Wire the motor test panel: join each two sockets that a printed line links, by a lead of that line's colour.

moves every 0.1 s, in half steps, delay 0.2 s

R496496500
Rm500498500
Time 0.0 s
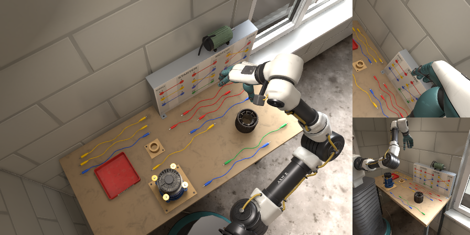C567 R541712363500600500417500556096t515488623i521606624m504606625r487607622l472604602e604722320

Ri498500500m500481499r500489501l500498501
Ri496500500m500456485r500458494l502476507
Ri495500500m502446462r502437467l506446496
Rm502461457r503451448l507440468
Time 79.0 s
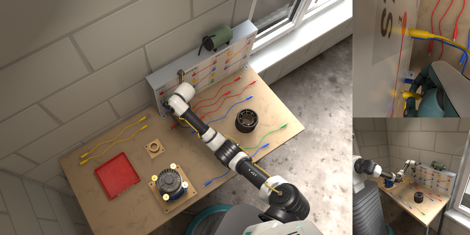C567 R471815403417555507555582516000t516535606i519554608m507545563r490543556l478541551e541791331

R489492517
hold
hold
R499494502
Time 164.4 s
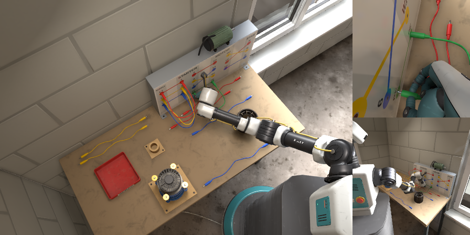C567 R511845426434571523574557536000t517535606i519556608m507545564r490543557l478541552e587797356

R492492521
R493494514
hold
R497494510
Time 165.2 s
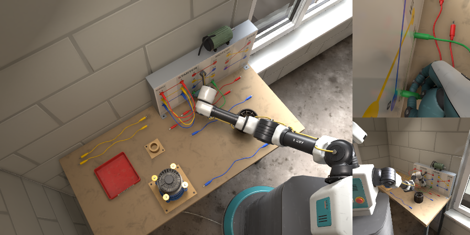C567 R510845428434571523574557536000t515536606i518556608m507545563r490543556l478542551e585795357

Rt505521486i505479484
Rt502508496i502492496
Rt500499500i500501500
Rt500497500i499503500
R502498501t500495501i499505500
Rt501491500i498510499m500499505r500498504l501498504
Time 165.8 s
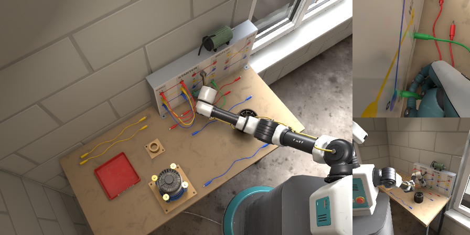C567 R510845428434571523574557536000t515535606i519556609m507545563r490543556l478542551e585796357

Rt502491500i499507499m500499506r500499503l500499503
Rt502497500m500500507r500498506l501498506
Rt501502501m500500506r500499504l500500503
R503496495m500500505r500500504l500500503
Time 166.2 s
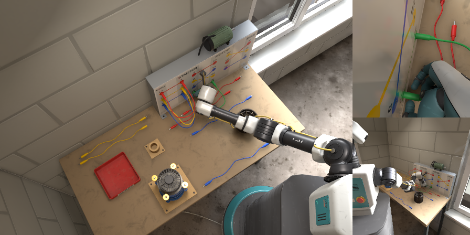C567 R510845429434571523574557536013t516526606i517566608m507544567r490542559l478540553e585796357

R503496495r500500502l500500502
R503496495r500500502
Ri500499500m499500501r500500502l501500501
R502496496m499500502r500500502l501500501
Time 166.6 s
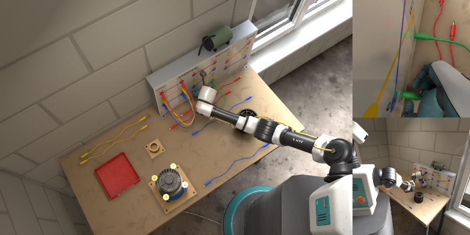C567 R510845428434571523574557536012t517528607i517566608m507544573r490541563l478540558e586796357

Rr500499501
Rr500499501
R504494496
R509490491
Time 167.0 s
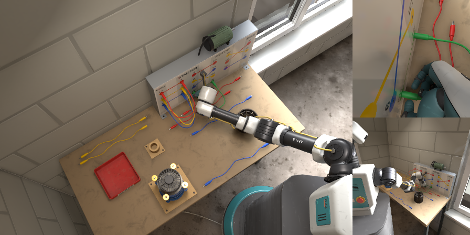C567 R510845428434571523574557536011t517528607i517566608m506543574r490540566l479539559e586796357

R519484485
R530476477m501500500
R541468467
R547458459503502499500m500500499
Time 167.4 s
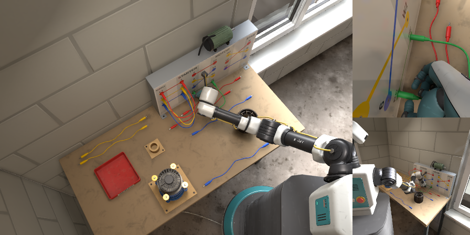C567 R512843426434571523574557536011t517528607i517566608m506543575r490540566l479539559e589798357

R550450449508500497500
R548440439514498494500
R540430430521492493500
R530420423527480496500
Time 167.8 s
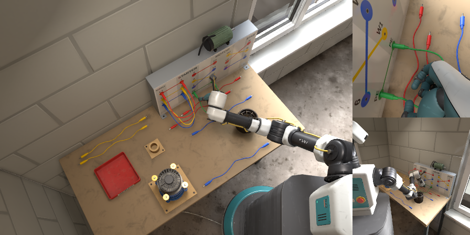C567 R522835418435571526575555538011t517528607i517565608m506543574r490540566l479539559e601804358

R519412418531468496500
R510406418535460497500
R504404417537456498500
R502400416539452497500
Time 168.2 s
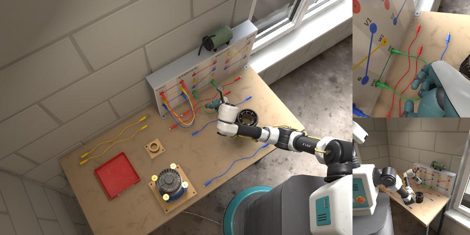C567 R528819402433568529569543559011t517528607i517565608m506543574r490540566l479539559e610811353

R500404420537452498500
R502412425534456499500
R501428440528466498500
R501450458519476498500
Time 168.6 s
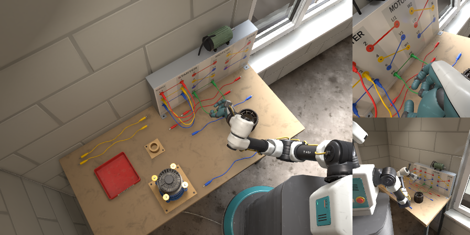C567 R528800386425562522545524586011t517528607i517565608m506543574r490540566l479539559e611816341

R498470477512486499500
hold
R498494495
hold
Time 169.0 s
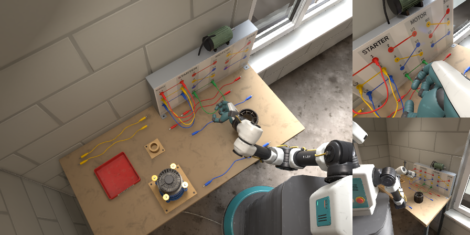C567 R528791379423561518532512594011t517528607i517565608m506543574r490540566l479539559e609819332

hold
hold
R501498498
B501501500
B504504500
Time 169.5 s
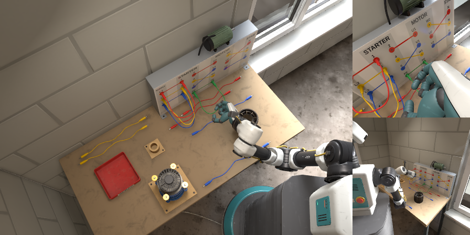C567 R528791378423560518532512594011t517528607i517565608m506543574r490540566l479539559e609819331

B509508500
B515512500
B520516500
B524520499
